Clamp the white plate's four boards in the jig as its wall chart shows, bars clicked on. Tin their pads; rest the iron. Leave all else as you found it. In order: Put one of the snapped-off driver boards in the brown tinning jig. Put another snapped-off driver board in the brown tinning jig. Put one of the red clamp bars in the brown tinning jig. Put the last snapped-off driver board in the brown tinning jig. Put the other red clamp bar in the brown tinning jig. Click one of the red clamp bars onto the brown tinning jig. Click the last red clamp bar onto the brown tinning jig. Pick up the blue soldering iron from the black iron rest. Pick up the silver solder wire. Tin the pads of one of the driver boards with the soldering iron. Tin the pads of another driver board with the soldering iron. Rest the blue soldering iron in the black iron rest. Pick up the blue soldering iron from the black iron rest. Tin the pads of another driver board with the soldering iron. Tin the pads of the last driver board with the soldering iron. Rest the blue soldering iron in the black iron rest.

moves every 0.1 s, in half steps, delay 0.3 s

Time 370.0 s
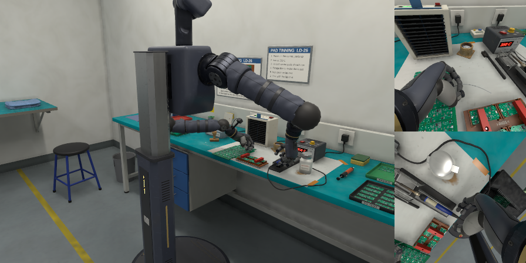C516 R597622567450564558543577453030t515524624i524569625m506569625r490540566l478539560e587550477 L576635630544581461434500425000t517458607i519449608m507455562r490457556l478458551e457595628

hold
hold
hold
hold
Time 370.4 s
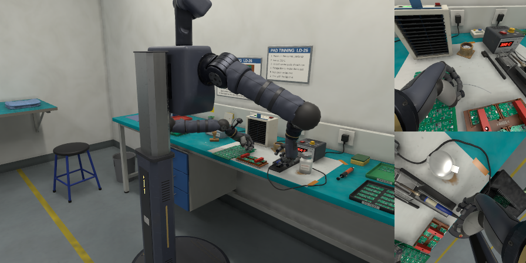C516 R597622567450564558543577453030t515524624i524569625m506569625r490540566l478539560e587550477 L576635630544581461434500425000t517458607i519449608m507455562r490457556l478458551e457595628

hold
hold
hold
hold
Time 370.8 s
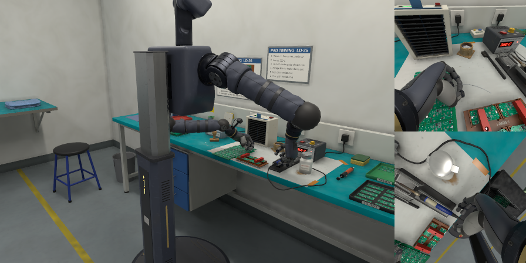C516 R597622567450564558543577453030t515524624i524569625m506569625r490540566l478539560e587550477 L576635630544581461434500425000t517458607i519449608m507455562r490457556l478458551e457595628

hold
hold
hold
hold
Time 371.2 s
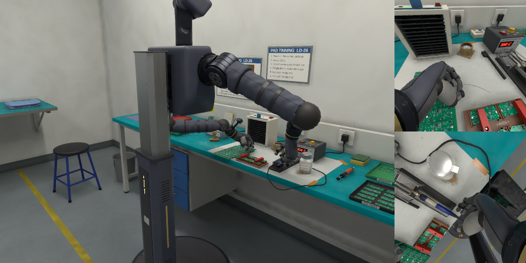C516 R597622567450564558543577453030t515524624i524569625m506569625r490540566l478539560e587550477 L576635630544581461434500425000t517458607i519449608m507455562r490457556l478458551e457595628

hold
hold
hold
hold
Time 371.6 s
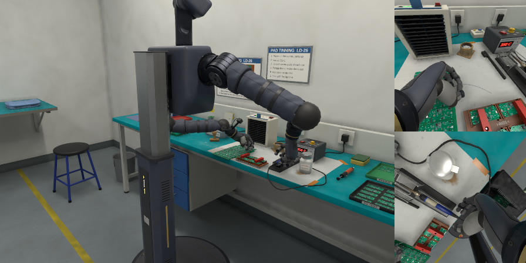C516 R597622567450564558543577453030t515524624i524569625m506569625r490540566l478539560e587550477 L576635630544581461434500425000t517458607i519449608m507455562r490457556l478458551e457595628

hold
hold
R500516500498498499500
R497530501498496499500
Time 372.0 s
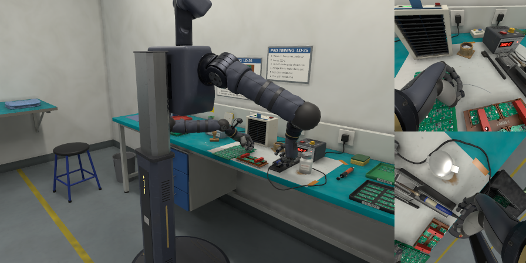C516 R597622567450564558543577453030t515524624i524569625m506569625r490540566l478539560e587550477 L576635630544581461434500425000t517458607i519449608m507455562r490457556l478458551e457595628

R495534504
R494528508
R491522509
R490516511
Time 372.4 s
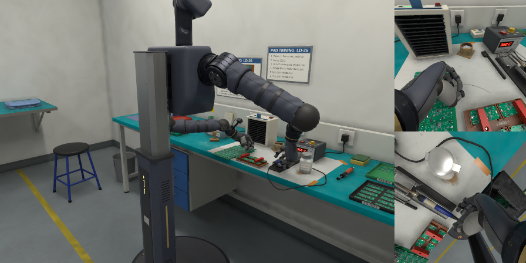C516 R597626567449565557545576453030t515524624i524569625m506569625r490540566l478539560e587551478 L576635630544581461434500425000t517458607i519449608m507455562r490457556l478458551e457595628

R490514511e503506511
R493514510
hold
R497502501
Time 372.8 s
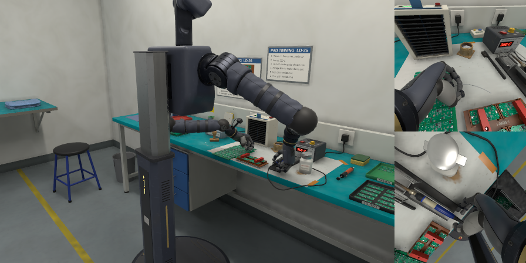C516 R595630569449565557545576453030t515524624i524569625m506569625r490540566l478539560e587554480 L576635630544581461434500425000t517458607i519449608m507455562r490457556l478458551e457595628

R498500499
Rt500504500i500495500m500495500
hold
Rt500504500i500495500m500495500
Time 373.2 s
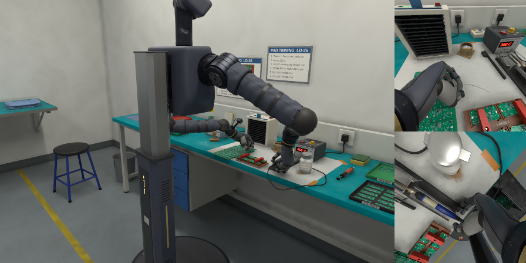C516 R594632570449565557545576453030t515524624i524569625m506569625r490540566l478539560e587555481 L576635630544581461434500425000t517458607i519449608m507455562r490457556l478458551e457595628

Rt500503500i500495500m500495500
Rt500503500i500495500m500495500
Rt500503500i500495500m500495500
Rt500504500i500495500m500495500
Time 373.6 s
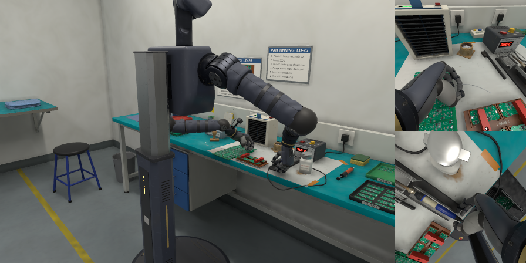C516 R594632570449565557545576453020t515529624i524563625m506564625r490540566l478539560e587555481 L576635630544581461434500425000t517458607i519449608m507455562r490457556l478458551e457595628

Ri500495500m500495500
Rt500499500i500494500m500495500
Rm500495500
Rt500506499i499497499m500498499
